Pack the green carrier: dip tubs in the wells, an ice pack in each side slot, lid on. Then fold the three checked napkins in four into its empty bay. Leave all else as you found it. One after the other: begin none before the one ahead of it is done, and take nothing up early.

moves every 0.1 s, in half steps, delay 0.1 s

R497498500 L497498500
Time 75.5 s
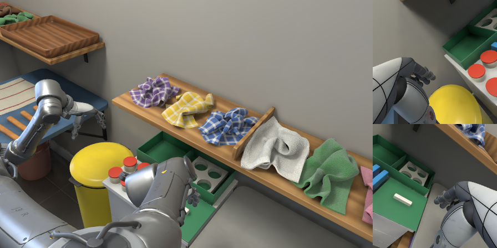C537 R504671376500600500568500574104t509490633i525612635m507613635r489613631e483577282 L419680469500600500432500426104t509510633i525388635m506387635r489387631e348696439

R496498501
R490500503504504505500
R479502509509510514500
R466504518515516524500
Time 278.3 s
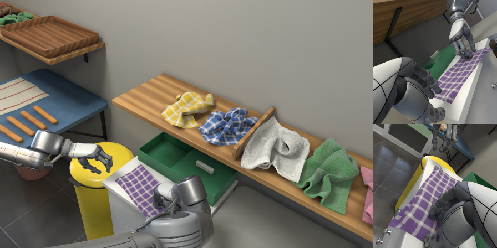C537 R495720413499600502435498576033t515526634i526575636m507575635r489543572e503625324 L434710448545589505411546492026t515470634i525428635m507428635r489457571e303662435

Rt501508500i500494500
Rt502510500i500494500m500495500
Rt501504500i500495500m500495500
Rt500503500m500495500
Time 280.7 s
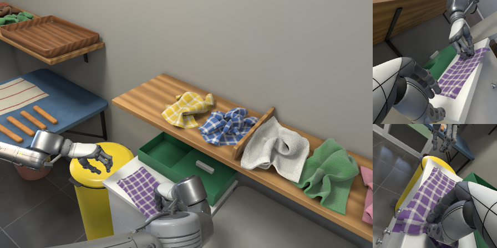C537 R495720413498600502435498576003t517541634i525559635m506562635r489544568e503625324 L434710448545589505411546492026t515470634i525428635m507428635r489457571e303662435

Rt499500500i500499501m500499500r500500501
Rt500507498i499496499m500496498
Rt501514495i499492497m500493496r500500497
Rt502519493i498490496m500491496
Rt502518493r500500497
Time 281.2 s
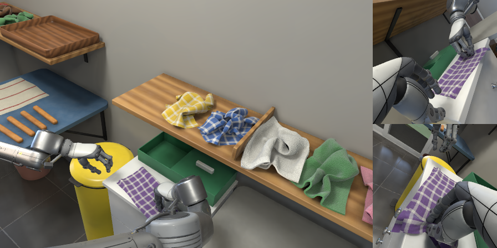C537 R495721413498600502435498576000t517543633i526558635m507559634r489544567e503625324 L434710448545589505411546492026t515470634i525428635m507428635r489457571e303662435

Rt502518493r500501497
Rt502518492m499492496
Rt502518492r500501497
Rt502518493r500501497
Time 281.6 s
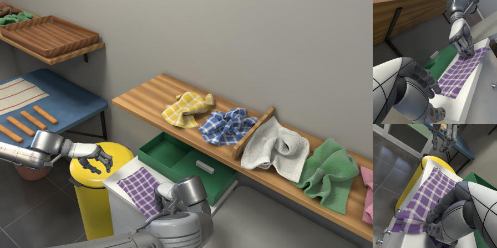C537 R495721413498600502435498576000t517543633i525558635m507559634r489545564e503625324 L434710448545589505411546492026t515470634i525428635m507428635r489457571e303662435

Rt502518493
Rt502518493r500501498
Rt502518493
Rt502518493
Rt502518493
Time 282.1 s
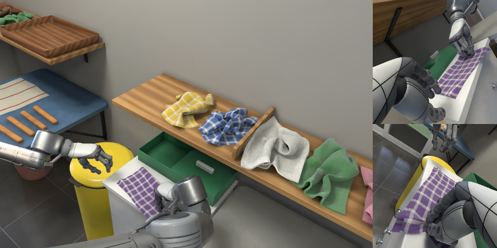C537 R495721413498600502435498576000t517543633i525558635m507559634r489546560e503625324 L434710448545589505411546492026t515470634i525428635m507428635r489457571e303662435

R499494498503500500500t502518493
R499488498504500502500t502518493
R499480498507500502500t502518493i498489496
R497472500511500504500t502518493
R494468502515500506500t502518493
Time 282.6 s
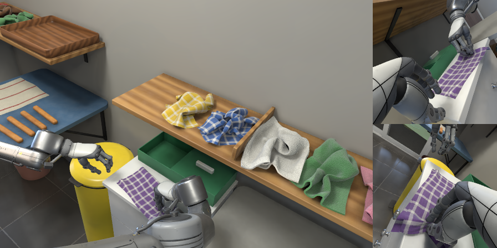C537 R495718414497600506435494576000t517543633i526558635m507558634r489546560e505624321 L434710448545589505411546492026t515470634i525428635m507428635r489457571e303662435

R493470504515500506500t502519493
R490476503515500506500t502519493
R492478506514500504500t502519493
R493486504511498504500t502519492m499491496
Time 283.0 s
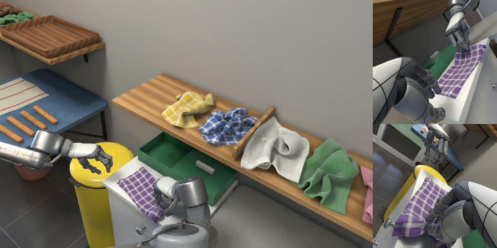C537 R493712415494598516435483574000t517544634i526558636m507558634r489546560e507626315 L434710448545589505411546492026t515470634i525428635m507428635r489457571e303662435

R496490501t502519492
R497494500504500502500t502519492
Rt502519492i497488496
Rt502519492
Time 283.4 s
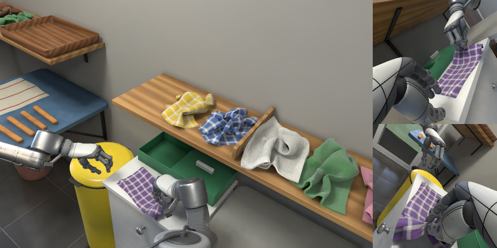C537 R493711416492598521435479573000t518544634i526558636m507557633r489546560e507627314 L434710448545589505411546492026t515470634i525428635m507428635r489457571e303662435

Rt502519492
Rt502519492
Rt502519492
R499498498t502519492
R498492501t502519492
R495484507504498499500t502519492
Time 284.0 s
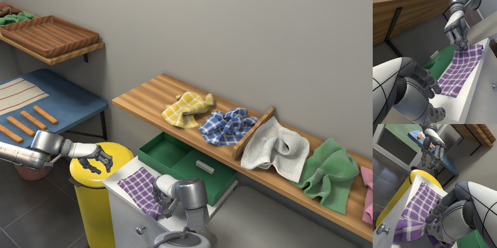C537 R493710417492597521435479573000t517544634i526557636m507556633r489546560e507627314 L434710448545589505411546492026t515470634i525428635m507428635r489457571e303662435

R490472513507498499500t502519492
R486462521509498498500t502519492
R483458524509498495500t502519492
R480462526506498495500t502519492
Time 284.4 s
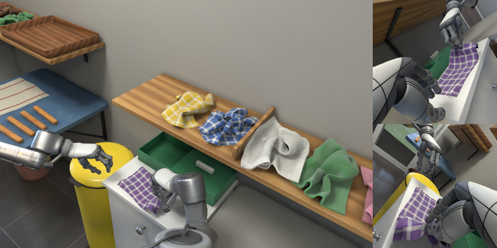C537 R490703421493596526434476571000t517544634i526557636m507556633r489546560e507624314 L434710448545589505411546492026t515470634i525428635m507428635r489457571e303662435

R476464527501500492500t502519492
R472468528498502488500t502519492
R473472527494502487500t502519492
R475478523491502486500t502519492
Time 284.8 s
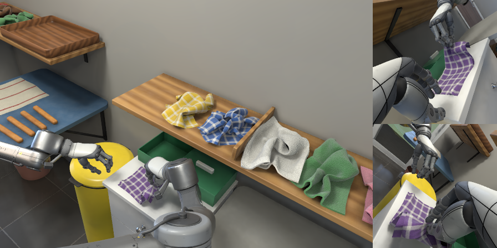C537 R486697427501597525433482572000t517544634i526557636m507556633r489546560e507616321 L434710448545589505411546492026t515470634i525428635m507428635r489457571e303662435

R481484515493502488500t502519492
R488490507495502491500t502519492
Rt502519492
Rt502519492
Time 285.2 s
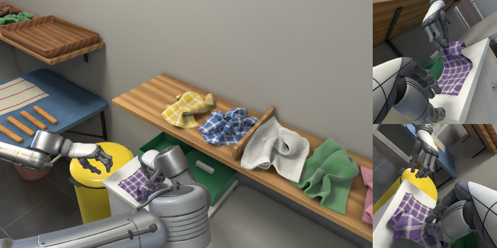C537 R483695430507598521433490573000t517544634i526557636m507556633r489546560e505609326 L434710448545589505411546492026t515470634i525428635m507428635r489457571e303662435

R500498497500500500500t502519492
Rt502519492
Rt502519492
Rt502519492
Rt502519492
R499498498t502519492
R498502504500500497500t502519492 L495498497
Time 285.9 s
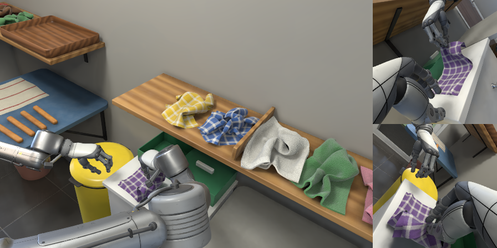C537 R483695430507598521433490573000t517544634i526557636m507556633r489546560e505609326 L434710448545589505411546492026t515470634i525428635m507428635r489457571e303662435

R499506511501498494500t502519492 L491496495
R495514519500498490500t502519492 L482496494
R492520528500500487500t502519492 L475494495
R482524528497502484500t502519492 L471494493
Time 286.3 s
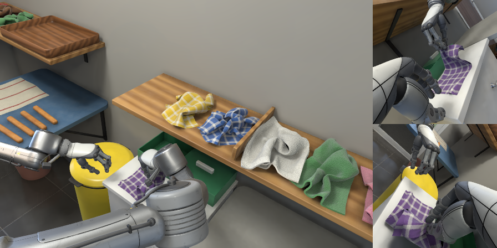C537 R483698433512597520431493572000t517544634i526557636m507556633r489546560e502609332 L432710448545589505411546492026t515470634i525428635m507428635r489457571e300662435

R473526524496502483500t502519492 L470494491
R469526523496504483500t502519492 L472494492
R469526523495506481500t502519492 L477496493
R471524521493506482500t502519492 L485496494
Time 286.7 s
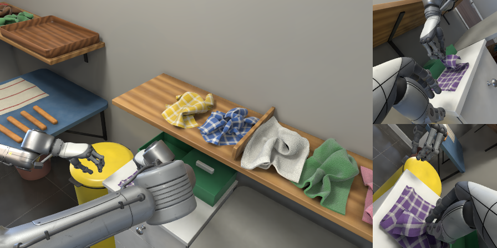C537 R478704439524596517433503574000t518544634i526557636m507556633r489546560e494605344 L426709447546589505411546492026t515470634i525428635m507428635r489457571e294660433

R471522524490504485500t502519492 L491496495
R471522524487504485500t502519492i497488495
R471520524487504485500t502519492 L499498498
R469520523487504485500t502519492
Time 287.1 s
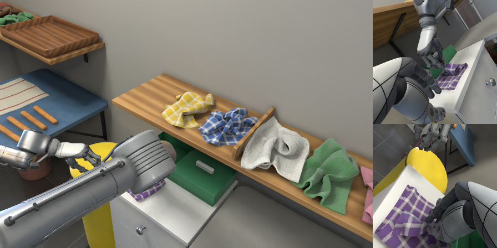C537 R472710445536593507437519575000t518544634i527557636m507556633r489546560e481601358 L424709446546589505411546492026t515470634i525428635m507428635r489457571e293660433

R471518521486504486500t502519492
R474516522486504486500t502519492
R478512518486504489500t502519492e438526535
R483508511491502492500t502519492
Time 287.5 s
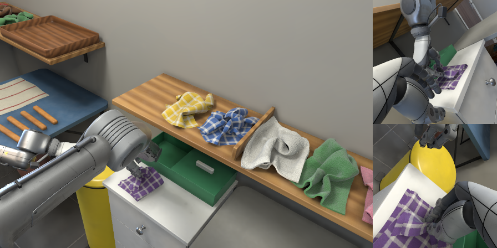C537 R467714449544590498441531575000t518544634i527557636m507556633r489546560e465603369 L424709446545589505411546492026t515470634i525428635m507428635r489457571e293660433

R491504505496502495500t502519492
R496500501t502519492
R499498498499500498500t502519492
Rt502519492
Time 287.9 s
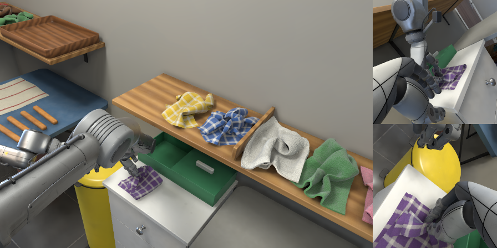C537 R466715450547588494443535574000t518544634i527557636m507556633r489546560e462604371 L424709446545589505411546492026t515470634i525428635m507428635r489457571e293660433

Rt502519492
Rt502519492
Rt502519492
Rt502519492
R502496496t502519492 L502498496
Rt502519492
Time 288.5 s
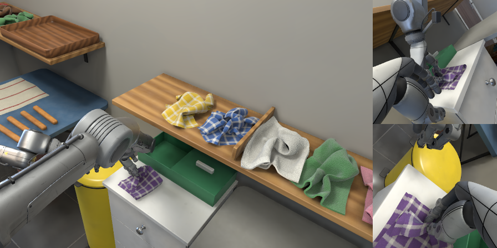C537 R466714450547588494443536574000t518544634i527557636m507556633r489546560e462604371 L424709446545589505411546492026t515470634i525428635m507428635r489457571e293660433

Rt502519492
Rt502519492
Rt502519492
R501496494501500502500t502519492
R504490492503500503500t502519492
R508478488507498505500t502519492e531492485
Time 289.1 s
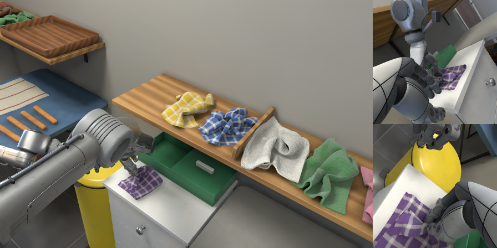C537 R466714450546588494443535574000t518544634i527557636m507556633r489546560e464603370 L424709446546589505411546492026t515470634i525428635m507428635r489457571e294660433

R514466483511498507500t502519492e551484471
R521458478513498510500t502519492e571486457
R524460475513496513500t502519492e575492449
R527464473513496513500t502519492e574500445
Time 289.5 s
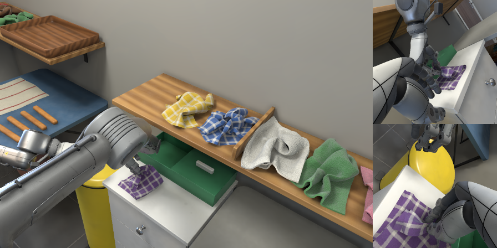C537 R469707447542591502440526576000t518544634i527557636m507556633r489546560e476598362 L424709446546589505411546492026t515470634i525428635m507428635r489457571e294660433

R528468472513496515500t502519492e572510439
R530470470513496515500t502519492e572522433
R532474469513496515500t502519492e570534430
R533478468512494518500t502519492e564544424
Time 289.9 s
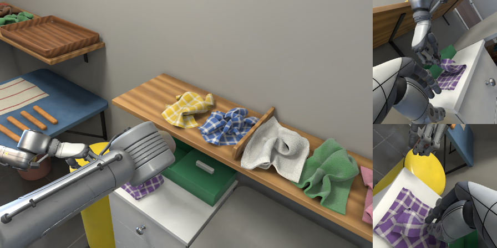C537 R475700441531594513435511575000t518544634i527557636m507556633r489546560e491600348 L424709446545589505411546492026t515470634i525428635m507428635r489457571e293660433

R535484467511494520500t502519492e558556422
R536488465511494520500t502519492
R536492465508494519500t502519492
R536498468505496516500t502519492
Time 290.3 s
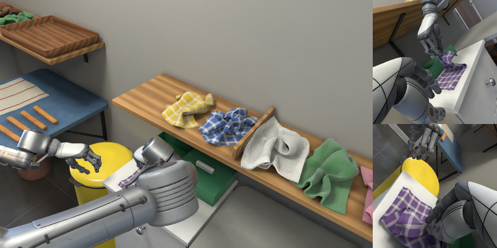C537 R481698436519596521432498573000t518544634i527557636m507556633r489546560e502610332 L424709446545589505411546492026t515470634i525428635m507428635r489457571e293660433

R533508471504498512500t502519492
R524512475504498507500t502519492
R514512483t502519492
R506510492t502519492
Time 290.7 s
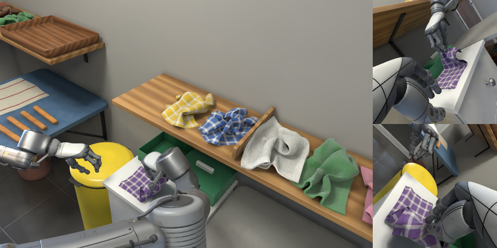C537 R487700431511596524430490571000t518544634i527557636m507556633r489546560e505617324 L424709446545589505411546492026t515470634i525428635m507428635r489457571e293660433

R497510500499502498500t502519492
R488516507493502495500t502519492
R480524516490502490500t502519492
R472528523489504486500t502519492
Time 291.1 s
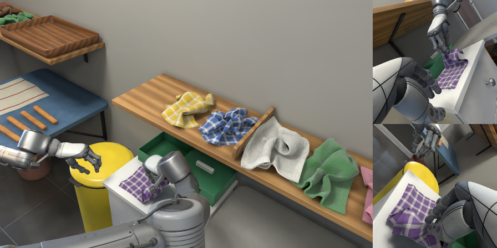C537 R486703432513597521431494572000t518544634i527557636m507556633r489546560e502617329 L424709446545589505411546492026t515470634i525428635m507428635r489457571e293660433

R469528523489504483500t502519492
R468524524490504482500t502519492
R468522524490502482500t502519492
R466520525488502482500t502519492
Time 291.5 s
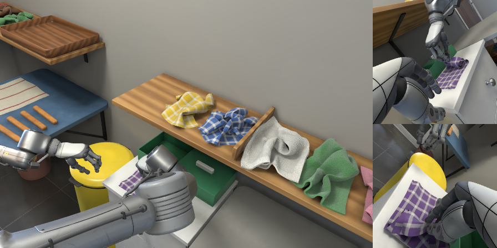C537 R480710437527596512433509574000t518544634i527557636m507556633r489546560e494611343 L424709446545589505411546492026t515470634i525428635m507428635r489457571e293660433

R467518527486504483500t502519492
R466516525485504481500t502519492
R466516525485504481500t502519492
R469512525485504484500t502519492
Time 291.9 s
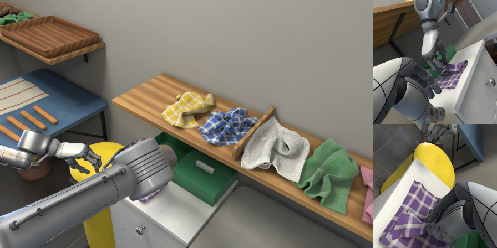C537 R474714443539592501437526574000t518544634i527557636m507556633r489546560e480607359 L424709446545589505411546492026t515470634i525428635m507428635r489457571e293660433

R474510522483504486500t502519492e430518547
R480504516487504487500t502519492e447524533
R485502510491502492500t502519492
R493500504t502519492
